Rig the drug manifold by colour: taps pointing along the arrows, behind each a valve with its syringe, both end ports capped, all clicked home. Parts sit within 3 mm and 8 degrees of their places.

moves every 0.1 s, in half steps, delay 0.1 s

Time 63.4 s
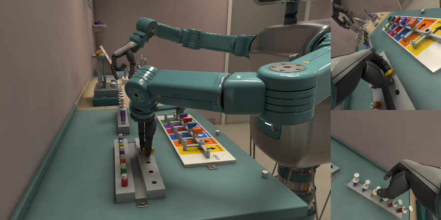C515 R459534505505597476402500480021t515522624i515572625m506544574e532500572 L487572418500600500521500402021t515471624i524435625m507435625e551521361

Lt500496500i500505500m500505500
Lt500496500i500505500m500505500
Lt500496500i500505500m500505500
Lt500496500i500505500m500505500
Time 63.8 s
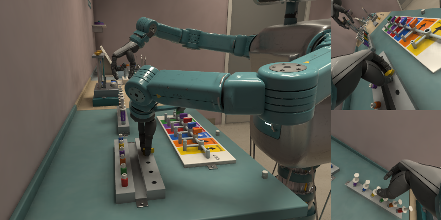C515 R459534505505597476402500480021t515522624i515572625m506544574e532500572 L487572418500600500521500402011t515467624i524441625m507441625e551521361

Lt500496500i500505500m500505500
Lt500497499i500502499m500501499
Lt501490497i499504498m499503498
Lt502484494i498506497m499506496
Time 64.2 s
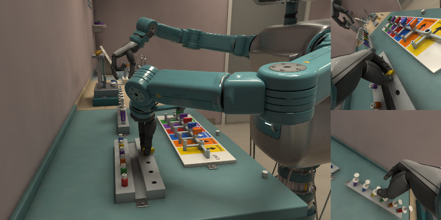C515 R459534505505597476402500480021t515522624i515572625m506544574e532500572 L487572419500600500521500402009t515466624i524442625m507442625e551521361

Lt502484494i498507497m499507496
L500490500t501484494i498509497m499508496
L500474500
L504462501m500508497e502476494
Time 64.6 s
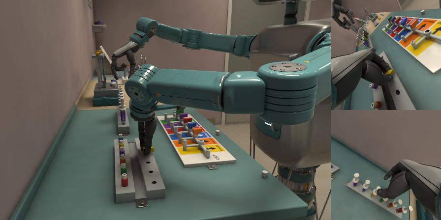C515 R459534505505597476402500480021t515522624i515572625m506544574e532500572 L487570419501600500521499402007t515464624i523442625m506442625e551520360

L509454504
L528458511
L555466523
L578474532
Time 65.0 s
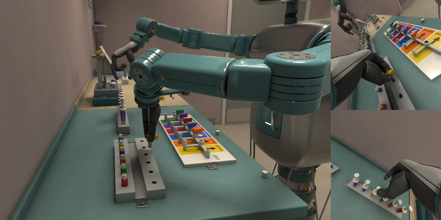C515 R459535505505597476402500480021t515522624i515572625m506544574e532500572 L493561421500600499521499402007t515464624i523443625m507442625e554516357

L591482537500502500500
L595488538e533490470
L596490539e529486475
L593494538503502499500e528490477
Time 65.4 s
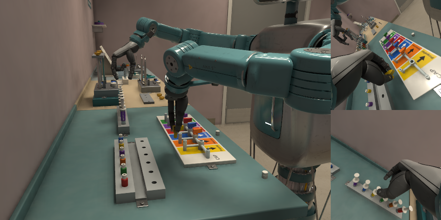C515 R459535505505597476402500480021t515522624i515572625m506544574e532500572 L513558429500600499520499402007t515464624i523443625m507442625e561513350

L584500532
L564510524
L535520515
L514520508
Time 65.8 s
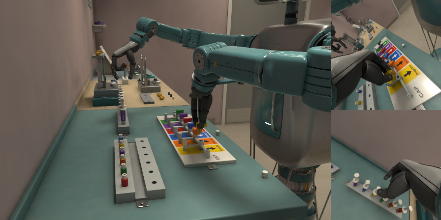C515 R459534505505597476402500480021t515522624i515572625m506544574e532500572 L526560434500600500520500402007t515464624i523443625m507442625e564514348

hold
hold
hold
L501504498500498500500
L501508498
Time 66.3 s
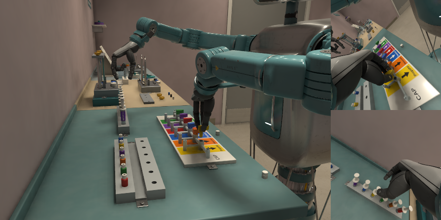C515 R459534505505597476402500480021t515522624i515572625m506544574e532500572 L527561435500600500520500402007t515464624i523443625m507442625e564514348

L501512498500498500500
L499514497
L498516499
L500516500
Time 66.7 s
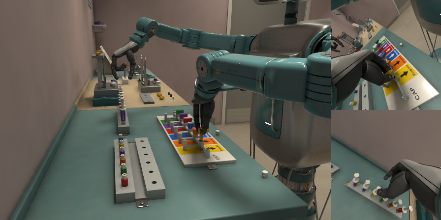C515 R459534505505597476402500480021t515522624i515572625m506544574e532500572 L527564434500600500521500402007t515464624i523443625m507442625e565516348

L500512500
hold
hold
hold
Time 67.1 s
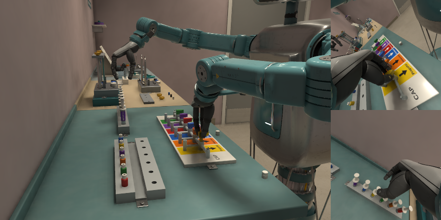C515 R459534505505597476402500480021t515522624i515572625m506544574e532500572 L527566434500600500521500402007t515464624i523443625m507442625e565516348

L500506500t501492498i499505499m499504498
L500512500t501500500i500501500m500501500
L500512500t500501500i500499500m500499500
L500508500t500501500i500498500m500498500
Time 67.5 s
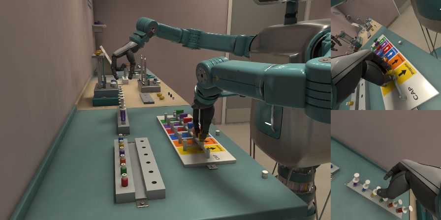C515 R459534505505597476402500480021t515522624i515572625m506544574e532500572 L527568434500600500521500402010t515466624i524442626m507442625e565517348

Lt500501500i500497500m500497500
L500496500t500502500i500497500m500497500
L500478500t500508500i500492500m500492500
L500466496
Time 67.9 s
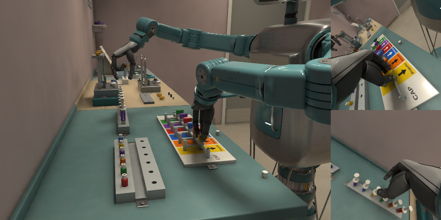C515 R459535505505597476402500480021t515522624i515572625m506544574e532500572 L527566434500600500521500402017t515469624i524437626m507437625e565517348

L492474476
L487492456
L489504466
L497510486
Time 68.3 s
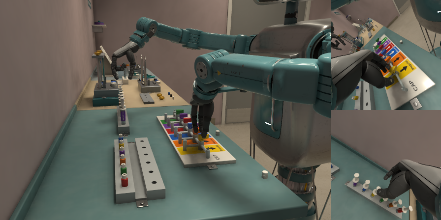C515 R459534504505597476402500480021t515522624i515572625m506544574e532500572 L525563428500600500521500402027t515474624i524432626m507432625e568515345

L501516498
L501522496
L503528493e503502499
L504536491i500497500
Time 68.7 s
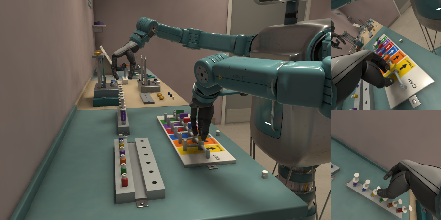C515 R460534505505597476402500480021t515522624i515572625m506544574e532500572 L525565428499600502521502402027t515474624i524433625m507432625e569516345

hold
L502534490
L501532492492500499500i501497502
hold
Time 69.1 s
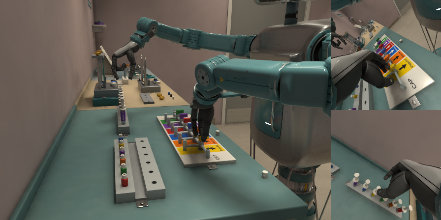C515 R460534505505597476402500480021t515522624i515572625m506544574e532500572 L525565428499600503521503402027t515474624i524433624m507432625e570516344

Li501497503
hold
L503522493i500496503
L502514494i500495503
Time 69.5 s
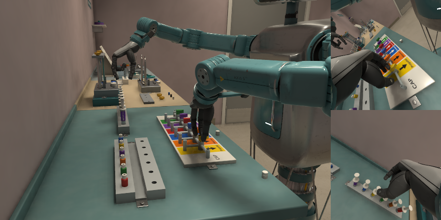C515 R460534505505597476402500480021t515522624i515572625m506544574e532500572 L525565428499600503521503402027t515474624i524433625m507432625e570516344

L501504498
L499494502
L499482508
L498470516i500499499
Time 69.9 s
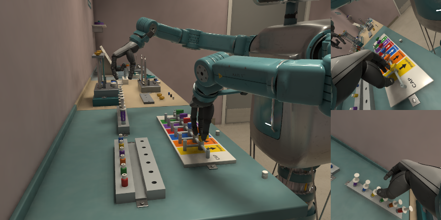C515 R459534504505597476402500480021t515522624i515572625m506544574e532500572 L525563428500600500521500402029t515474624i524429627m507432625e568515345

L497472535i500502498
L494480560
L489492584500502500500i500502499
L487502600i500501500e424496565
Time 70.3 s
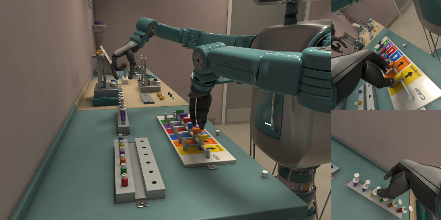C515 R459534505505597476402500480021t515522624i515572625m506544574e532500572 L524559440500600499521500402028t515475624i524431625m507432625e558513352

L488508605
L491512597500502500500
L493522574
L497532548
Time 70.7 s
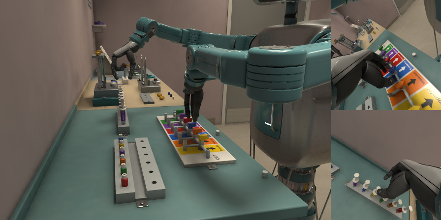C515 R459534505505597476402500480021t515522624i515572625m506544574e532500572 L522561460500600499519499402028t515475624i524432625m507432625e545514367

L498538523502500501500
L500538506
L500524500
hold
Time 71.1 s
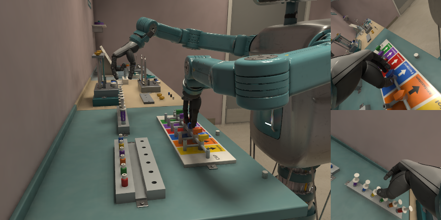C515 R459534504505597476402500480021t515522624i515572625m506544574e532500572 L522568463500600500519500402028t515475624i524432625m507432625e544518370

hold
hold
Lt500495500i500505500m500505500
hold
Li500505500m500505500
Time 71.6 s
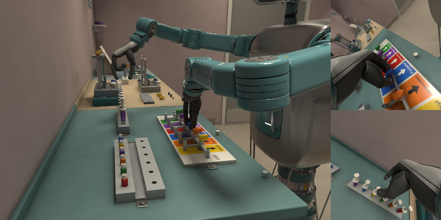C515 R459534505505597476402500480021t515522624i515572625m506544574e532500572 L522568463500600500519500402021t515471624i524435625m507435625e544518369

Lt500496500i500505500m500505500
Lt500496500i500505500m500505500
Lt500496500i500505500m500505500
Lt500496500i500501500m500505500
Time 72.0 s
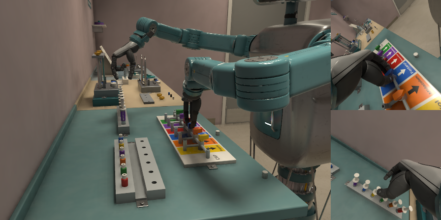C515 R459534505505597476402500480021t515522624i515572625m506544574e532500572 L522568463500600500519500402011t515467624i524439626m507441626e544518369

Lt500496500m500506500
Lt500499500i499503499m500501499
L501502498t501490497i498509498m499505497
Lt502480492i498514496m499510494
Lt503473488i497516494m499514493
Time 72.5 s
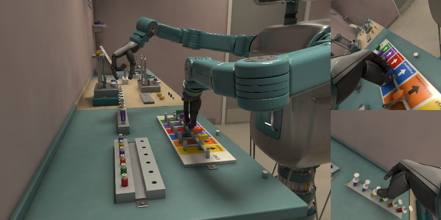C515 R459534505505597476402500480021t515522624i515572625m506544574e532500572 L522568463500600500519500402008t516465624i524441626m506443625e544519369

hold
Li496517493m498515492
hold
Lm499515493
hold
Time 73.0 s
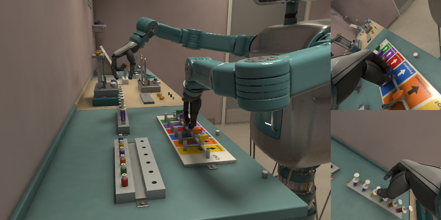C515 R459534505505597476402500480021t515522624i515572625m506544574e532500572 L522568463500600500519500402006t515463624i523441626m503444625e544519369

hold
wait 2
L501498498t501474488
L500494500
L500492500
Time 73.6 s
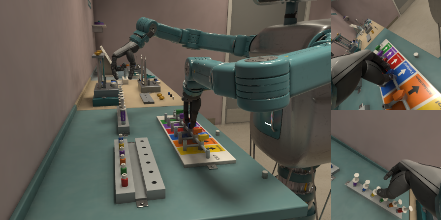C515 R459535505505597476402500480021t515522624i515572625m506544574e532500572 L522568463500600500519500402006t516464624i523441626m506443626e544518369

L500488500
L497488501
hold
hold
hold
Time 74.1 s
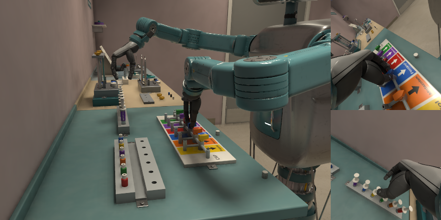C515 R459534505505597476402500480021t515522624i515572625m506544574e532500572 L522568463500600499519499402006t516464624i523441626m506444626e543518370

L497486501
hold
hold
L497484501
L497482501
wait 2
L497480501
hold
L500488500
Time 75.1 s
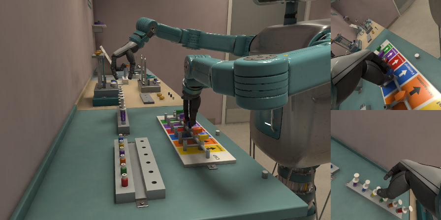C515 R459534505505597476402500480021t515522624i515572625m506544574e532500572 L521565463500600500519500402006t515464624i523442626m506444626e543517370

hold
hold
hold
hold
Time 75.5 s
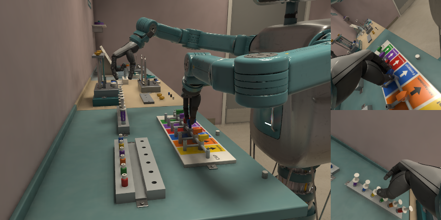C515 R459535505505597476402500480021t515522624i515572625m506544574e532500572 L521565463500600500519500402006t515464624i523442626m506444626e543517370

L500500500
L500496500t503476490i498514495m499512494
L501492498t502478491i499513495m499511494
L501488498t502480492i499512495m499510494
L501488498t502481493i498512496m499509495
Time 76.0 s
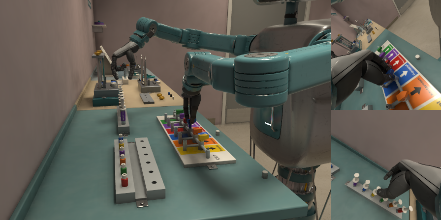C515 R459535505505597476402500480021t515522624i515572625m506544574e532500572 L521564463500600500519500402006t516464624i524442626m506444626e543516370

L501488498t502482493i497511496
L501488498
L501490498t502482494m500508496
Lt502483494i498510496
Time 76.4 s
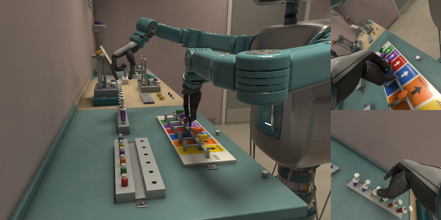C515 R459535505505597476402500480021t515522624i515572625m506544574e532500572 L522562462500600500519500402006t516464624i524442626m506444625e543515369

hold
hold
L501500503500506500500e499494502
L501502503500512500500e499498504
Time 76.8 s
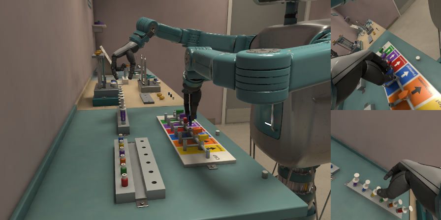C515 R459535505505597476402500480021t515522624i515572625m506544574e532500572 L522561462500600500519500402007t516465624i524442626m507444625e543515369

L499502502500514500500
L499504502500516500500
L499504502500516500500
L501504503500514500500
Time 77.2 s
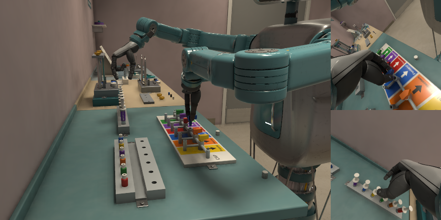C515 R459535505505597476402500480021t515522624i515572625m506544574e532500572 L522562463500600500508500400007t516465624i524442626m507444625e543516371

L502506501
L500512500
L498516499
L500518500
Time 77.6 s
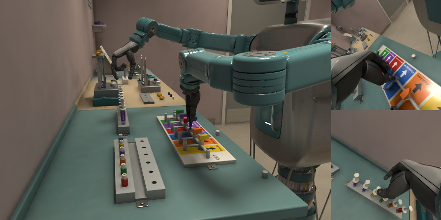C515 R459535505505597476402500480021t515522624i515572625m506544574e532500572 L522564463500600500503500400007t516465624i524442626m507444625e543517371

hold
L500504500
hold
Lm499507497
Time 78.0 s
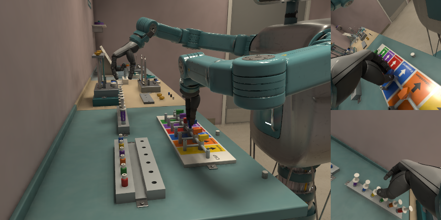C515 R459534505505597476402500480021t515522624i515572625m506544574e532500572 L522566463500600500503500400007t516465624i524442626m507444625e543518371

Lt501487496i499507498m499505498
L500506500t500496499i500503499m500502499
L500512500t500501500i500499500m501500500
L500514500t500501500m500499500
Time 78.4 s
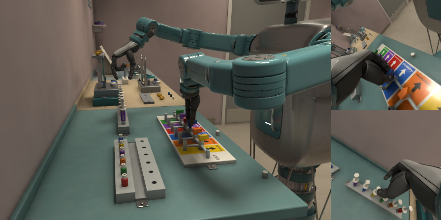C515 R459534505505597476402500480021t515522624i515572625m506544574e532500572 L522567463500600500503500400008t515466624i524442626m507443626e543519371

L500508500t500501500i499498500m500498500
Lt500502500i500497500m500497500
L500496500t500505500i500494500m500493500
L500480500t500510500i500492500m500490500
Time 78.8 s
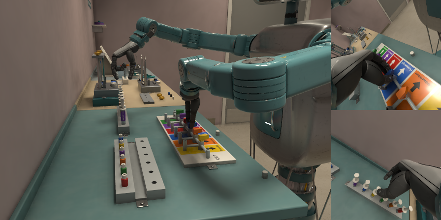C515 R459534505505597476402500480021t515522624i515572625m506544574e532500572 L522568463500600500503500400013t515468625i524439626m507441626e543519371

L499466497t500506500e497476497
L488474476
L479490455
L482502463
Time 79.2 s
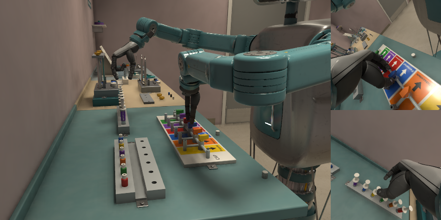C515 R459535505505597476402500480021t515522624i515572625m506544574e532500572 L520563460500600500503500400028t515475625i524432626m507432626e544516368

L495510485
L499518497
L501524498
L500530494i500499500
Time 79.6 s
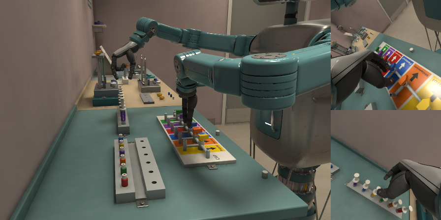C515 R459534505505597476402500480021t515522624i515572625m506544574e532500572 L519564457500600501503501400028t515475625i524433625m507432626e545518367

L501538492
L500538489
Li500497502
hold
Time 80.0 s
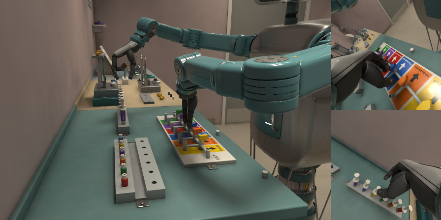C515 R460534505505597476402500480021t515522624i515572625m506544574e532500572 L519565457499600503503503400028t515475625i524433624m507432626e546519366

Li501497502
L499534491i501496502
L500524494
L500514496
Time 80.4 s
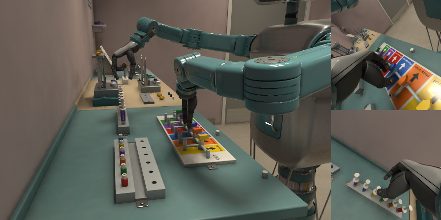C515 R460534505505597476402500480021t515522624i515572625m506544574e532500572 L519565457500600503504503400028t515475625i524433625m507432626e546519366

L501504498i500496502
L500494500
L499486502
L499482504
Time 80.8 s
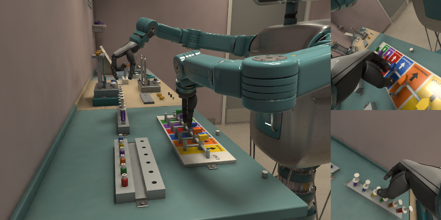C515 R459534504505597476402500480021t515522624i515572625m506544574e532500572 L518563456500600500503500400030t515475625i524429626m507432626e545517367

L501488503i500502499
Li500503499
hold
L500500500
hold
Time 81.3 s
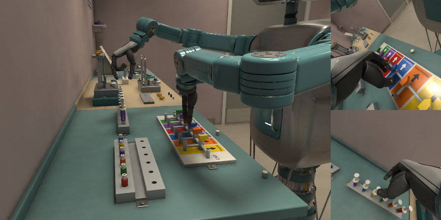C515 R459534505505597476402500480021t515522624i515572625m506544574e532500572 L519562457500600500503500400028t515475625i524432626m507432626e545516367

Lt499504501i499495501m499504497
Lt499515502i497482502m498517486
Lt500527500i495471500m499525467
Lt501531498i494470497m500518462
Lt501523497i494480496m501507466
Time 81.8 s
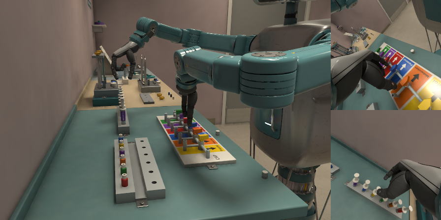C515 R459534505505597476402500480021t515522624i515572625m506544574e532500572 L519562457500600500503500400055t515500626i519404626m505456594e545516367

Lt500513497m501502483
hold
Lm500500496
hold
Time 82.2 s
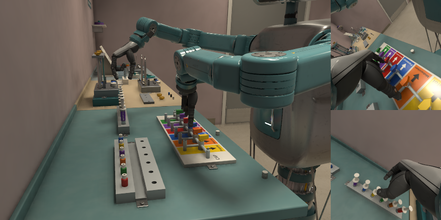C515 R459534505505597476402500480021t515522624i515572625m506544574e532500572 L519562457500600500503500400071t515512623i515394624m506457576e545516367

L497494497t500490502i500510502
L493482491500496500500t500484502i500516502
L482476474500488500500t500484501i500516501e512480481
L466478449500478500500t500489500i500511500e524480466
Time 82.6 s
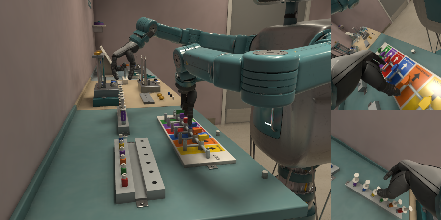C515 R459534505505597476402500480021t515522624i515572625m506544574e532500572 L517559454500600500507500400050t515498625i516409626m506456574e546514365

L454488429500470500500t500490500i500511500e533488459
L449498421500466500500t500487500i500512500e538496457
L448504422500464500500t500487500i500511500e536498462
L449504425500462500500t500490500i500512500
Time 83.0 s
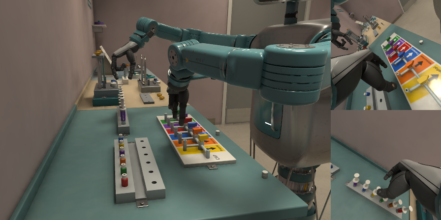C515 R459534505505597476402500480021t515522624i515572625m506544574e532500572 L507558439500600500531500405030t515484625i516423626m506456574e553513357

L452506428500462500500t500491500i500505500
L454506431500462500500t500497500i500506500
L455504433500462500500t500497500
L455504433500464500500t500499499i500503499
